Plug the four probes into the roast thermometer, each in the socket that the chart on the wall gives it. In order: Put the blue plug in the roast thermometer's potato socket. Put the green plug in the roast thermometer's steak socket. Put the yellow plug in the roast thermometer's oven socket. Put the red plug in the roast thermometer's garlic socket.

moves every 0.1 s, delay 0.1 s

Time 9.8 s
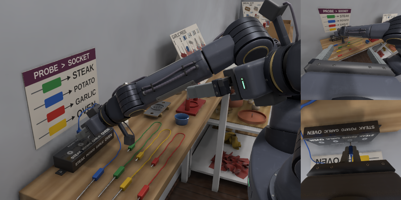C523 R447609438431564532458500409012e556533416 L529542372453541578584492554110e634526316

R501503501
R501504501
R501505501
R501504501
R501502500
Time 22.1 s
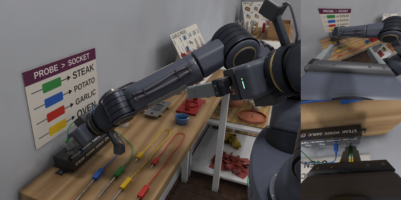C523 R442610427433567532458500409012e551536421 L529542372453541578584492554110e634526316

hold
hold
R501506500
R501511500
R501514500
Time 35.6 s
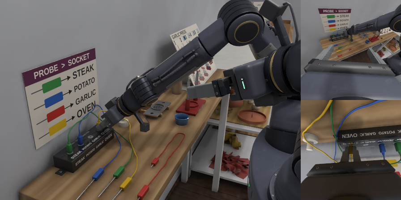C523 R458613461434569531458500409012e555523431 L529542372453541578584492554110e634526316

R501499500500500500513
hold
hold
hold
hold
hold
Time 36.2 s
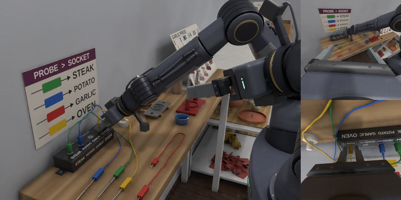C523 R458613460435569531458500409025e555523431 L529542372453541578584492554110e634526316

hold
R501499501
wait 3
R510491497499500500500
R520483492497501501500
R528479487489503504500
R531482486481506507500
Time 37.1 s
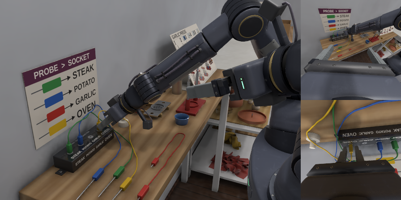C523 R463609458434569529457496410025e562516430 L529542372453541578584492554110e634526316

R528486487475508508500
R523490488472508506500
R522493488471508504500
R522495489471508502500
R523497488470508500500
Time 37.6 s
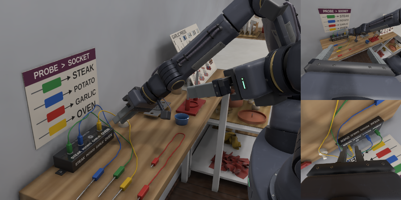C523 R476603450429570505448452430025e571504443 L529542372453541578584492554110e634526316

R522498488471508498500
R522499488471508496500
R522500488471508494500
R522501489472508491500
R521502489473508489500
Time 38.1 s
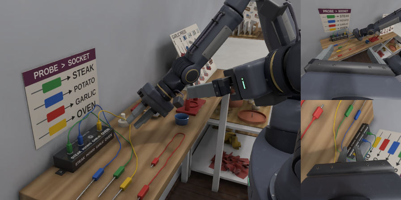C523 R488603444432570478436429473025e575501474 L529542372453541578584492554110e634526316

R521504489473508487500
R520505489474508485500
R519506490475508483500
R517507490477508482500
R517509490478509480500
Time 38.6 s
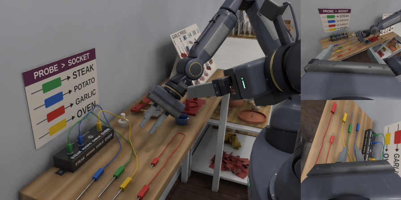C523 R498605438445571455417446515025e576513502 L529542372453541578584492554110e634526316

R515509490480509478500e495530532
R514511491482508477500e493529527
R511512493484508478500
R509515492488506482500
R505515493493504487500
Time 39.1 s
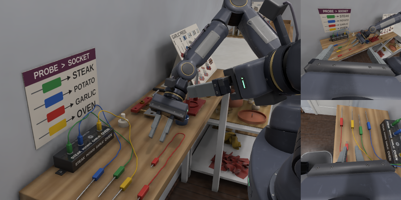C523 R505611434465571438409491541025e572526513 L529542372453541578584492554110e634526316

R503510496
hold
R502500500500500500500
hold
R500501500
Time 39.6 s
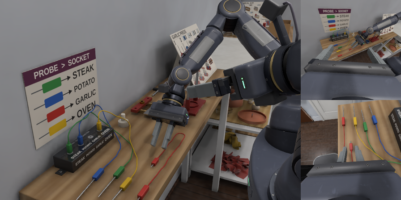C523 R506614432469571436410500543025e570528513 L529542372453541578584492554110e634526316

R499506497
R497512493500499500500
R496517489
R495519488
R496515491
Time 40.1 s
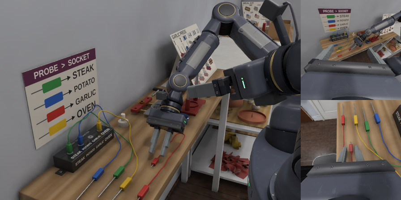C523 R504620429470571436409501542025e566531512 L529542372453542578583492554110e634526316

R498508494
R500503498
hold
hold
R501499500500500500475
hold
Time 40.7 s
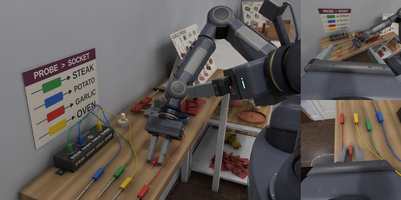C523 R503624427470571436410500543025e562534510 L529542372453541578584492554110e634526316

hold
R501499500
hold
hold
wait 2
R498487501502499503500
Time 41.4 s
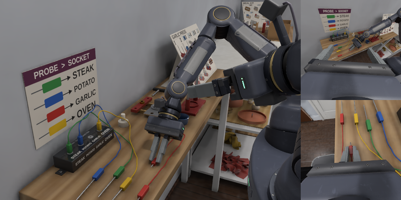C523 R503624426470571436410500543012e562534510 L529542372453541578584492554110e634526316

R495475502504497508500
R491472504509494515500
R487476505513492522500
R483481506517492524500
R482484507519492523500
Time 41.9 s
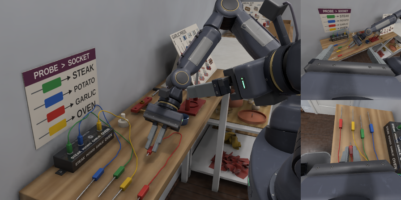C523 R498613428458571443410472532012e567521503 L529542372453541578584492554110e634526316

R481485508521491522500
R480487509523491520500
R478489510524491518500
R477490510526491516500
R477492511527491513500
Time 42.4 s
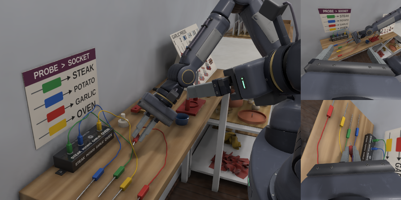C523 R487606433439571464425434497012e569507479 L529542372453541578583492554110e634526316

R476492511528491512500
R476494512528492509500
R476495512529492508500
R476497512530491505500
R477499512531491503500
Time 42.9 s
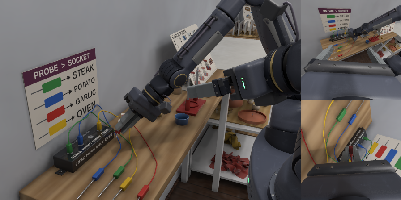C523 R474603438430571490442436450012e568505449 L529542372453542578583492554110e634526316

R478501513530492500500
R478501512531491498500e489517470
R480503513530491495500
R481504513528492494500
R481507512523493493500
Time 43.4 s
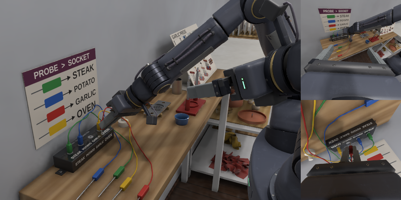C523 R463603444432571516452472417012e563512436 L529542372453541578583492554110e634526316

R480509511518494494500
R482510510511497496500
R488508506
R495505504
hold
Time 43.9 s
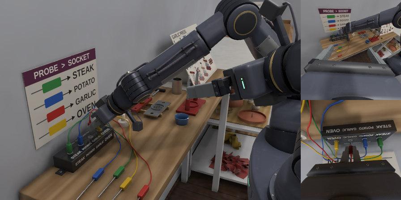C523 R452608449436571530457500410012e554521436 L529542372453541578583492554110e634526316

hold
R501499500
hold
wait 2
R501500501
R501501501
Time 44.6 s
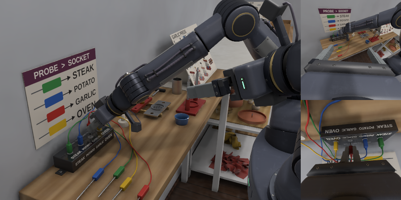C523 R452609449436571530457500410012e554522436 L529542372453541578584492554110e634526316

R501503501
R502503501
R502504501
R501505501
hold
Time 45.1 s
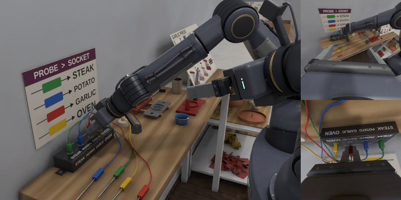C523 R452611449436571530457500410012e553523435 L529542372453541578584492554110e634526316

hold
hold
R501505501
R501511501
R501514501
R501514501
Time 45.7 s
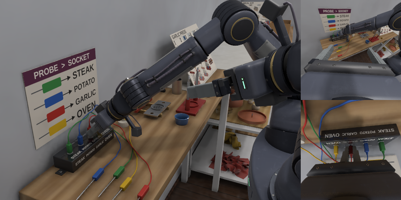C523 R452613449436570530457500410012e552525433 L530542372453541578584492554110e634526316

R501512501
R501511501
R501507501
R501503501
R501501501
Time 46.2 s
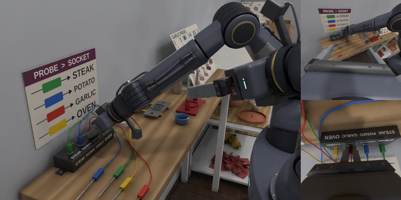C523 R452613449435570531457500410012e552525432 L530542372453541578584492554110e634526316

R501499501
R501498501
hold
hold
hold
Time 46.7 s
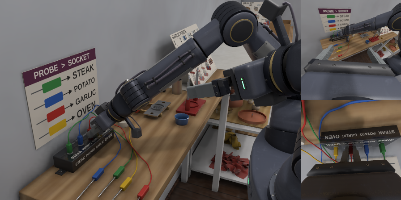C523 R452613449436571530457500409012e552524434 L529542372453541578584492554110e634526316

R501498501500500500513
hold
hold
hold
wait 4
R509490496
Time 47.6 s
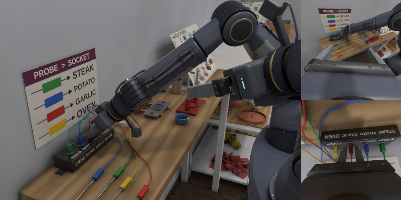C523 R452613449436571530457500410025e552524434 L529542372453541578584492554110e634526316

R518479492500500500540
R527467488500500501540
R532460487500500500540
R535456486500500500540
R534458486500500500540e536469509
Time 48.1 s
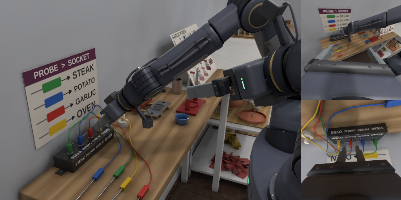C523 R464598444436571530458500409043e567510433 L529542372453541578584492554110e634526316

R528465488500500500540e530476510
R521475491500500499540e522484507
R512486496500500499536e513492503
Re504498502
R500499501
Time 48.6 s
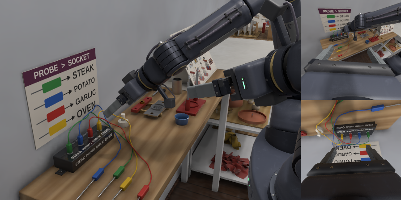C523 R475585439436571530458500409110e578502436 L530542372453541578584492554110e634526316

R500499501
hold
hold
hold
hold
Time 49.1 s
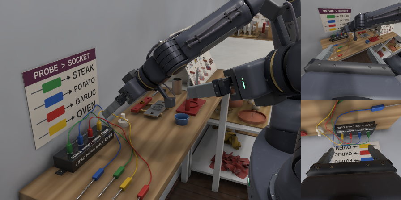C523 R475585439436571530458500409110e577502436 L529542372453541578584492554110e634526316

hold
hold
hold
hold
hold
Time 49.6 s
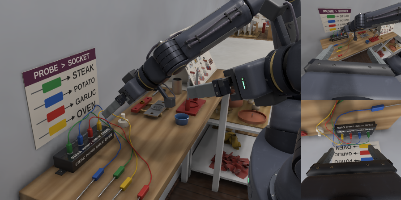C523 R475585439436571530458500409110e577502436 L529542372453541578584492554110e634526316

done
